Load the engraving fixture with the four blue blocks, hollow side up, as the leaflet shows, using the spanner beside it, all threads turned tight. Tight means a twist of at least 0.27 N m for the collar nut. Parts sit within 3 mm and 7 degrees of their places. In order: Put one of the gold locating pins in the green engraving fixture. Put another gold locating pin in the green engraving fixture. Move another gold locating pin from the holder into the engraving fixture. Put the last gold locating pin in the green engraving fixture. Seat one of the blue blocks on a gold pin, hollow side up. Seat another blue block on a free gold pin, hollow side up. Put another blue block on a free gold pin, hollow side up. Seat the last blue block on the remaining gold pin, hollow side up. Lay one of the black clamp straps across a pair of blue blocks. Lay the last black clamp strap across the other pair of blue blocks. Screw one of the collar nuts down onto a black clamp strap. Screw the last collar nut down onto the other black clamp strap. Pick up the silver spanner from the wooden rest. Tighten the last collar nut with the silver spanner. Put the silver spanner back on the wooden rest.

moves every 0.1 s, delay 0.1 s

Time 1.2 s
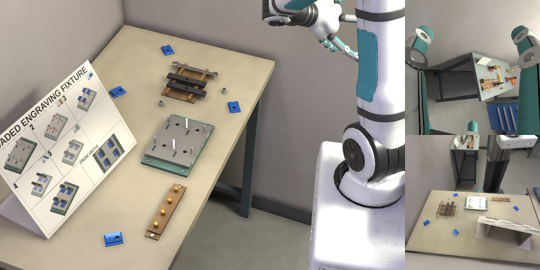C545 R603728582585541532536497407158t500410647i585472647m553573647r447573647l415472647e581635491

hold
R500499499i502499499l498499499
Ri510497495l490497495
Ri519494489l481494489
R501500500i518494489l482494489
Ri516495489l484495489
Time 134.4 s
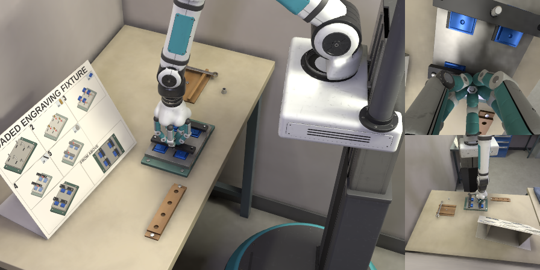C545 R485825577500600500541500409012t500486647i513495647m508511646r492511647l487496647e517666573

R501499500500552500500t500503498
R502499500500552500500t500504498i494503497m497497498r502496498l506500497
R502499500500551500500t500506497i491504495m495495496r504494496l509501496
R501499501500551500500t500508496i490504494m495494495r505492495l511501494
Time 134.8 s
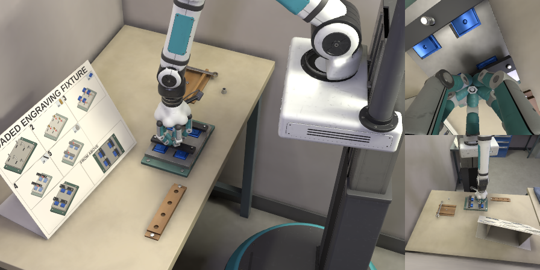C545 R485826577499600500465500406011t500486646i513496646m508511646r492511646l487497646e517666573

R501499500500551500500t500507496i491504495
R501499500500552500500m496494496r504493495
R501499501499552500500l510500495
R501499501499551500500r503494497
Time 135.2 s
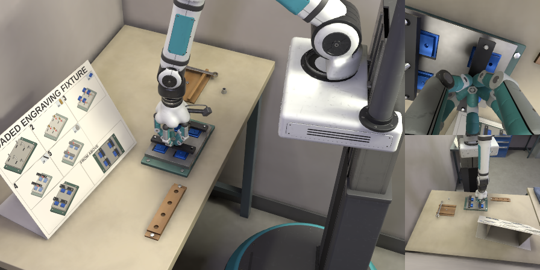C545 R485826577500600500410500457009t500487646i512496646m507510645r493510645l488497646e517666573

R501499500500551500500t500507496i491504494r503494496l511500494
R501499500500552500500i490504494m495493496r504493496
R501499500500552500500
R501499501500551500500m495493495l512500493
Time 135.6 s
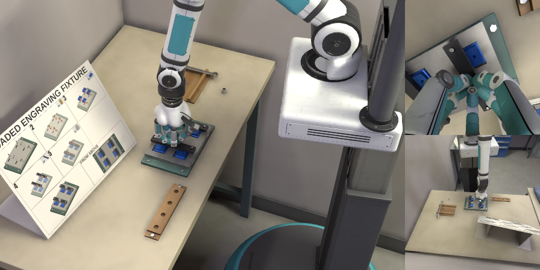C545 R485826577500600500405500532009t500487646i512496646m507510645r493510645l488497646e517666573

R501499501500551501500
R502499500500552501500
R501499500500552500500
R501499501500551500500
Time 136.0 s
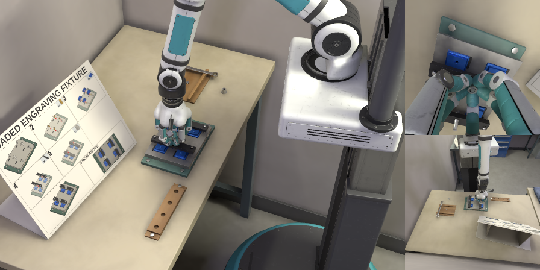C545 R485826577499600501454499589009t500487646i512497646m507511645r493510645l488496646e517666573

R501499501500551500500
R501499500499552500500
R501499501499553500500
R502499501500554500500
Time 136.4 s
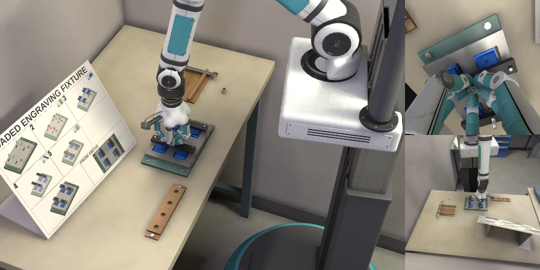C545 R485826577500600500528500596009t500487646i512497646m507510645r493510645l488496646e517666573

R502499500500554500500
R501499500500554500500t500508495i489503494m496492495r503493496
R501499501500554500500
R501499500500552500500
